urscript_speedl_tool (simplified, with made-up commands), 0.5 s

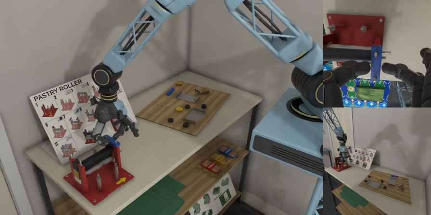R -194 718 936, -3 100 -4, 68 5 73, 21, tips 0 -25 158, 30 97 176, 0 19 160, -30 98 175. Camera 1707, 0 52 85, 100 1 0

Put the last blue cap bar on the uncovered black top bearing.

speedl(in_tool([0.006, 0.012, -0.045, 0.00, 0.00, 0.02]), a=5)
rq_move(206)
set_thumb([0.000, 0.001, 0.000])
set_index([0.000, 0.037, -0.028])
set_middle([0.000, 0.003, 0.000])
set_ring([0.000, 0.035, -0.026])
